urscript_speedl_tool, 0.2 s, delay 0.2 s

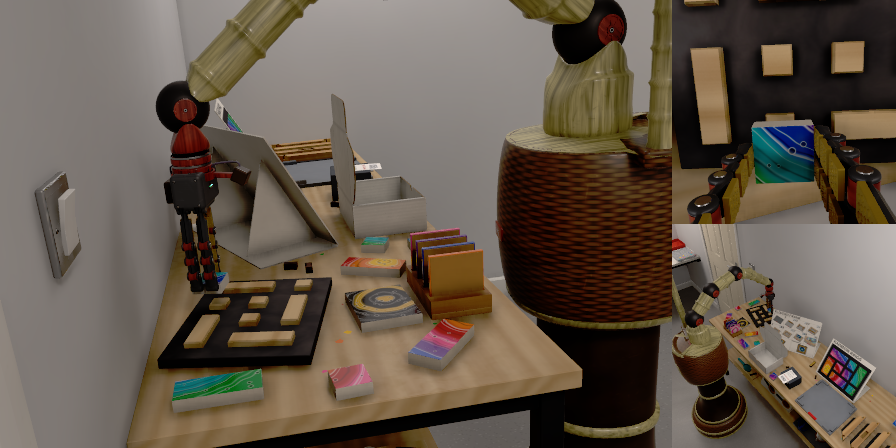R -247 384 1032, 0 100 1, -9 1 -100, 49. Base. Camera 1307, -2 29 96, 100 8 0

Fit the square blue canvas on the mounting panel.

speedl(in_tool([0.021, -0.003, 0.039, 0.00, 0.00, 0.00]), a=5)
rq_move(178)
set_base([0.000, 0.000, 0.00])
